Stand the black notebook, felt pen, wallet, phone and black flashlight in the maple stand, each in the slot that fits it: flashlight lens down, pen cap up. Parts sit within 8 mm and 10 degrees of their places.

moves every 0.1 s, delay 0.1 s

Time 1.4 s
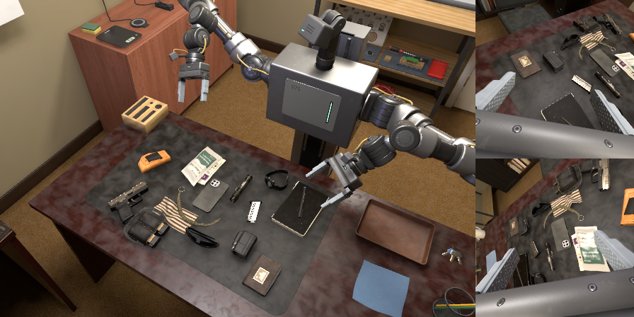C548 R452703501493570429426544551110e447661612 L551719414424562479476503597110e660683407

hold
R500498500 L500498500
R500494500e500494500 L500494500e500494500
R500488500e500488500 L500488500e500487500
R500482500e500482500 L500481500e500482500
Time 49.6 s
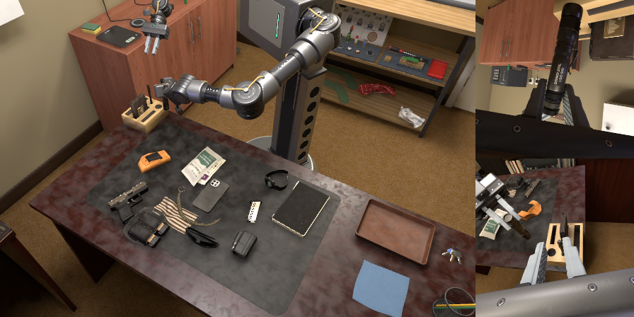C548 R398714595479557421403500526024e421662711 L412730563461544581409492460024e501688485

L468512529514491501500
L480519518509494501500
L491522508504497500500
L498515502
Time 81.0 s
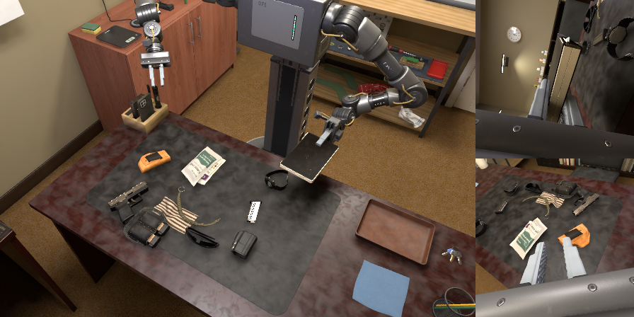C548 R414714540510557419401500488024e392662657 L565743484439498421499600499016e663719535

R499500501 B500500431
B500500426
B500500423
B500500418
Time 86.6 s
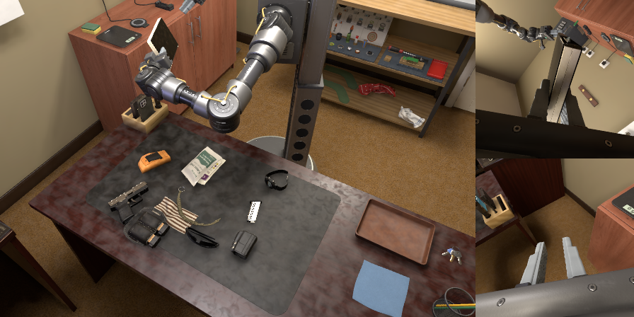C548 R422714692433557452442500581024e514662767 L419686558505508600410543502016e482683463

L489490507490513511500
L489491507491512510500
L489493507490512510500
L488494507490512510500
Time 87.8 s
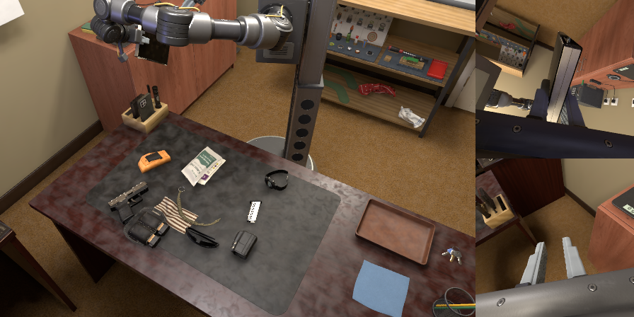C548 R422714692433557452442500581024e514662767 L403681565535563569408510538016e445632501

L482505506485507510500e493473544
L482506506485506511500e493480543
L482507506485505511500e493487541
L481510506485505511500e494490539
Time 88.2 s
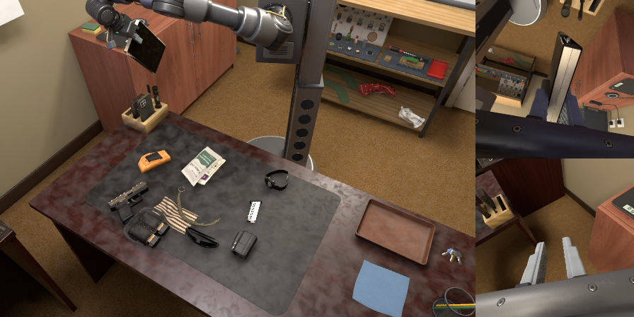C548 R422714692433557452442500581024e514662767 L396683567530582549411505545016e442620519

L480510507484504511500e495492538
L480511507484503511500e496495536
L480511506484502511500e496498534
L480513506484501511500e496500533
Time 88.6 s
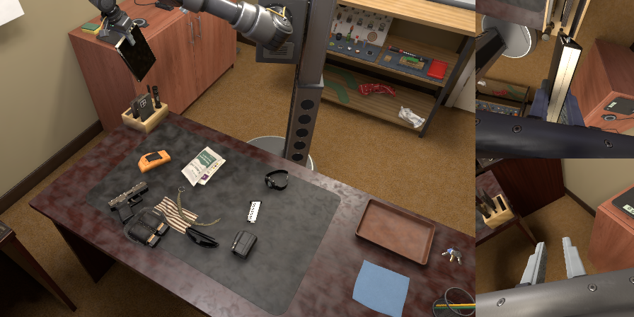C548 R422714692433557452442500581024e514662767 L387687569518595527413502549016e441617535

L479519506484501511500e495504531
L480528506485501510500e494510526
L484541505489500508500e489521515
L490552504493500505500e486531503
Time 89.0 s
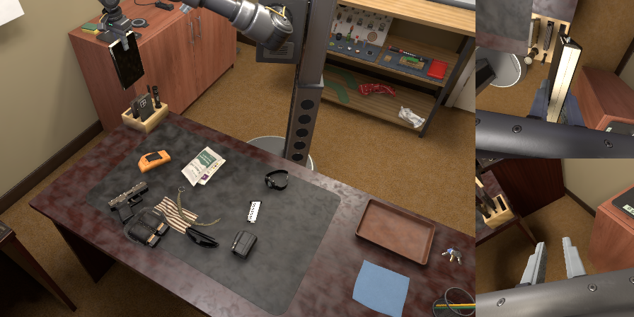C548 R422714692433557452442500581024e514662767 L379695572503600505414500550016e439618547

L496558502e485537495
L500555500500500501500e486536492
L502545500e489530493
L502530500e493519497
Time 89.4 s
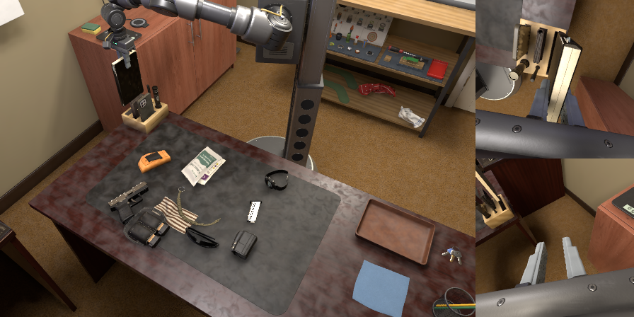C548 R422714692434557452442500581024e514662767 L377717572499600500414499550016e434631547

L502514501
L502505501500500500500
hold
hold
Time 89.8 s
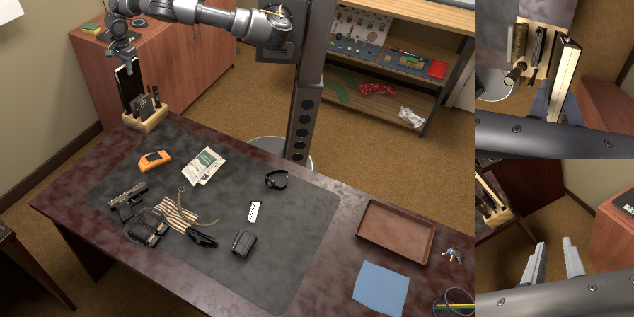C548 R422714692433557452441500581024e514662767 L377723573499600501414499550016e432636545

L501505500501500499500
L501510501501500498500
L501512501501500498500
L501512501
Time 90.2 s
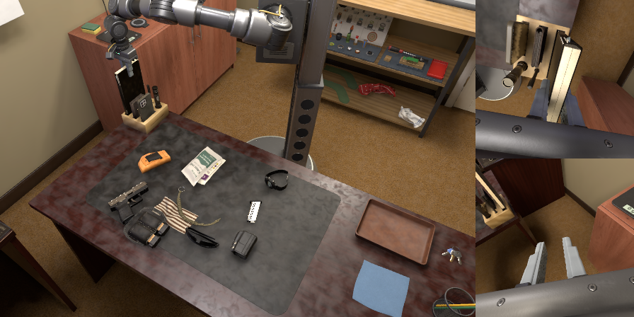C548 R422714692433557452442500581024e514662767 L377726573501600502414500550016e432638545

L501514501e497514499
L501516500
L500519499
L500520499
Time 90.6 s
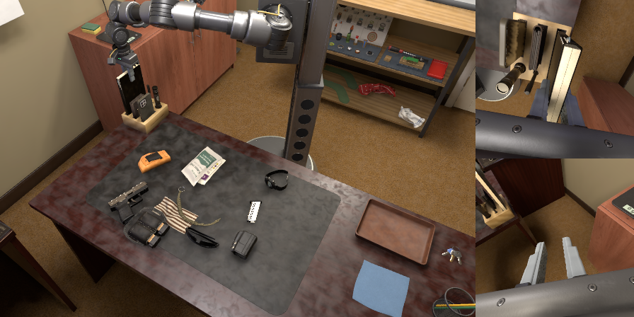C548 R422714692433557452441500581024e514662767 L377732573501600502414500550016e431644546

L501517500
L501512501
L500505500
hold
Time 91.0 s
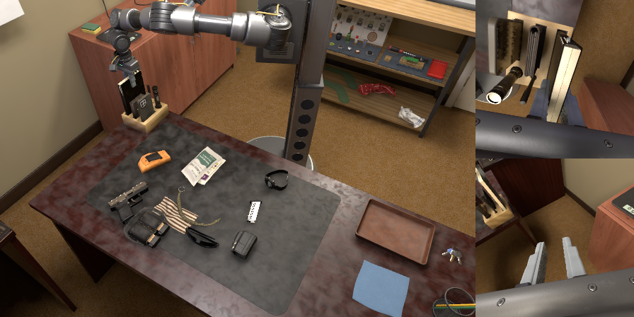C548 R422714692433557452441500581024e514662767 L377739573502600502414500550016e430649546

hold
hold
L500503500500500499514
hold
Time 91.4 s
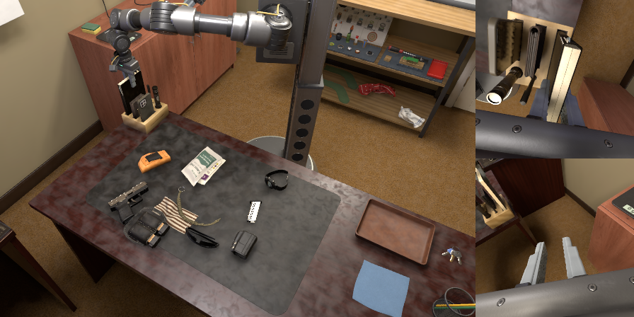C548 R422714692433557452441500581024e514662767 L377739573502600502414500550016e430649546

L501502501
hold
L500498500
L500489499
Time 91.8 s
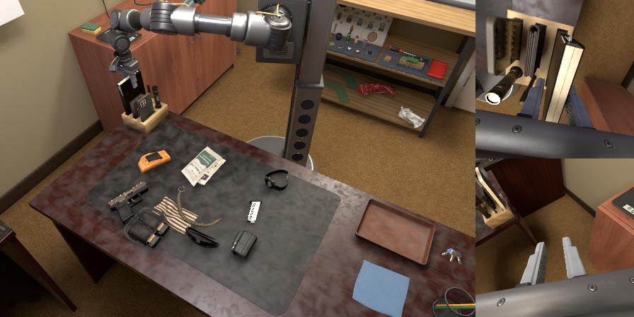C548 R422714692433557452442500581024e514662767 L377739573502600502414501550030e430650547

L501478499
L500465500
L500456500
L500449500
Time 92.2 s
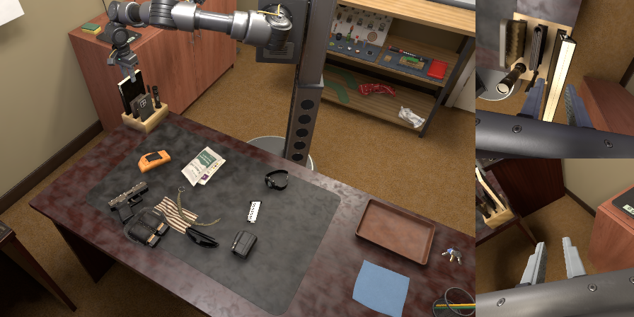C548 R422714692433557452441500581024e514662767 L377729573502600502414501550030e431644546

L501449500
L500450500
L500455500
L500464500
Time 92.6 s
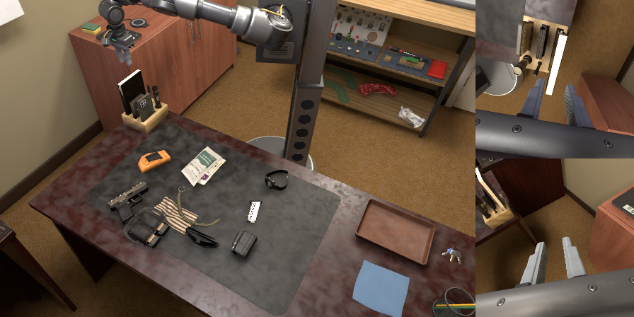C548 R423714692433557452442500581024e514662767 L377708573502600502414501550030e434632548

L501475500
L500488499
L500495500
hold
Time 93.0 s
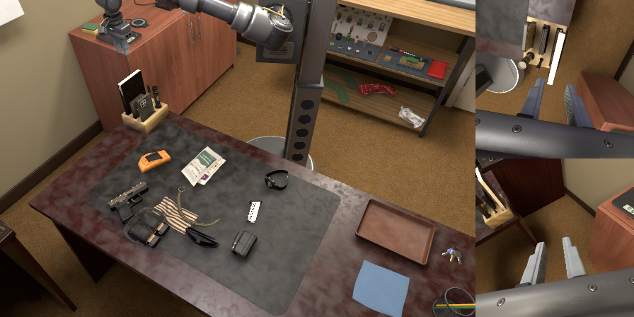C548 R423714692433557452441500581024e514662767 L377699573502600502414501550030e436626551

hold
hold
hold
hold
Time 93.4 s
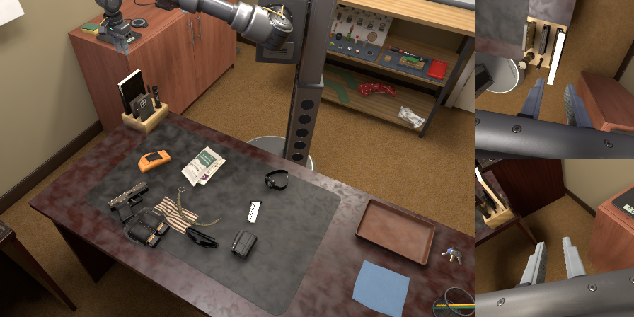C548 R422714692433557452441500581024e514662767 L377699573502600502414501550030e436626552

hold
hold
hold
hold
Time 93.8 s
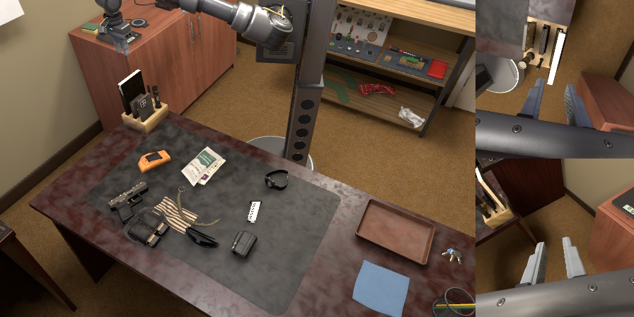C548 R422714692433557452441500581024e514662767 L377699573502600502414501550030e436626552

done
